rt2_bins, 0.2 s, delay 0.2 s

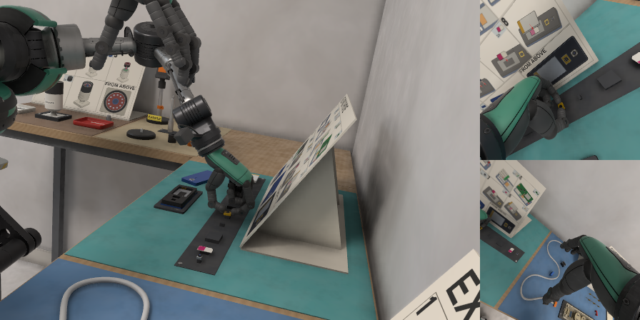R 480 -189 307, 0 0 -100, 100 0 0, 96, tips 15 -12 123, 21 106 124, 4 106 125, -13 107 122, -28 104 102. L 584 100 9, 0 -1 -100, -100 7 -1, 3, tips 18 -33 106, 19 -59 107, 6 -44 72, -10 -40 64, -21 -39 58. Base. Camera 666 -713 359, -9 96 -27, 98 13 14

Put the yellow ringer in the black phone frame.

0 128 128 128 128 128 128 0 128 128 128 128 128 128 128 128 128 128 128 128 128 128 128 102 134 141 128 128 126 255 128 128 128 128 128 128 128 128 127 128 128 127 128 128 127 128 128 128
